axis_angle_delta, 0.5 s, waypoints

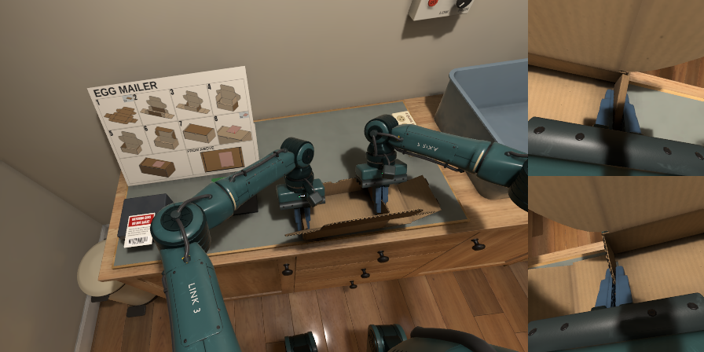R 446 -106 46, -60 -2 -80, -2 100 0, 3. L 423 103 44, -48 -2 -88, -3 100 0, 9. Base. Camera 163 175 718, 53 2 -85, -9 -99 -8

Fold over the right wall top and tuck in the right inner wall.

right position: -0.2 0.0 -0.4; rotation: 0.08 0.88 -0.46 1.4; gripper: 0.3
left position: -0.2 0.2 -1.8; rotation: -0.35 0.87 -0.34 0.7; gripper: 0.8
base: 0.0 0.0 0.0
